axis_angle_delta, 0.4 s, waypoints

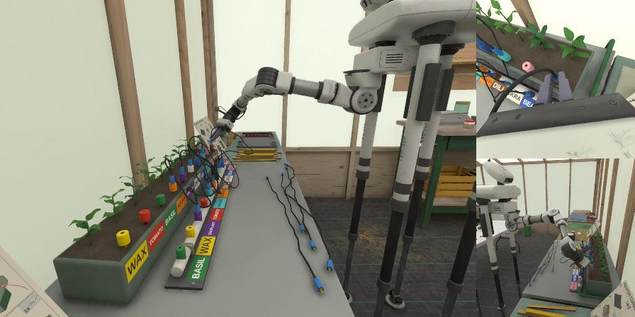R 871 -228 168, 60 41 -69, 57 -82 1, 13. Base. Camera 630 975 413, 9 -96 -28, -100 -8 -2

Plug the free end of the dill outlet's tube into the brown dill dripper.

position: 0.0 0.0 -1.4; rotation: -0.55 0.83 -0.09 1.1; gripper: 0.0
base: 0.0 0.0 0.0
